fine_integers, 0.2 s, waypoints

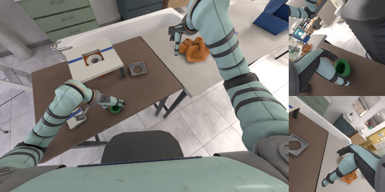R 541 -169 1009, 0 0 -100, 100 0 0, 81, tips 13 -10 103, 18 89 104, 3 90 105. L 320 131 834, 0 1 -100, -14 99 1, 70, tips 13 2 105, 18 -80 106, 3 -81 105. Base. Camera 149 -4 1308, 43 -4 -90, -6 -100 1
54064,-16853,100947,-22208,-22205,29,8060,1263,-1034,10330,1783,8898,10428,340,8962,10528,31976,13117,83417,-2173,31291,89,7043,1303,236,10460,1790,-8035,10571,326,-8099,10518,0,0,0

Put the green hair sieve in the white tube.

54071,-16832,100937,-22211,-22209,23,8060,1258,-1031,10331,1785,8896,10429,337,8961,10529,31972,13128,83079,-2174,31293,83,7084,1336,235,10464,1792,-8117,10576,321,-8105,10513,-10,4,-4
